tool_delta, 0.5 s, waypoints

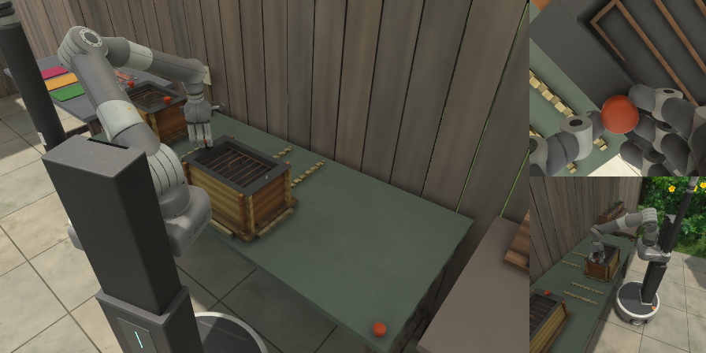R -276 778 1303, 1 100 0, 7 0 -100, 24, tips 0 -23 176, 30 19 178, 0 24 179, -30 14 176. Base. Camera 1016, -2 59 80, 100 4 0

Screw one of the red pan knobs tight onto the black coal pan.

R501497500500500527485t500502499i500499499m500497499r500501501 B500500500
